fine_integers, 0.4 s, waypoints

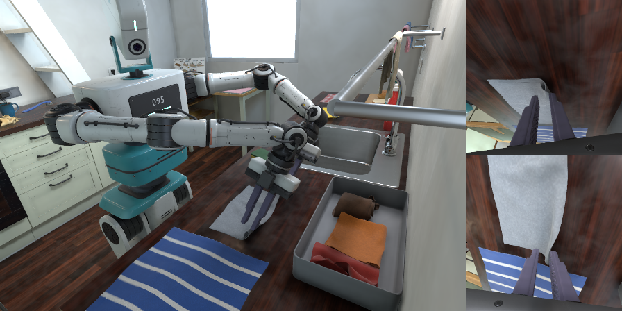R 518 -75 959, -29 -34 -90, 96 -5 -29, 20. L 509 125 956, -22 -60 -77, 97 -9 -21, 20. Base. Camera 823 -566 1444, -52 73 -44, 83 55 -6
51812,-7478,95910,21382,21412,-7086,2038,50896,12451,95561,19318,18956,-8885,1950,0,0,0

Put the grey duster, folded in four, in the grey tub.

52436,-7475,97234,21337,21312,-6952,2038,51571,12389,96927,19287,18824,-8733,1950,-9,-8,3
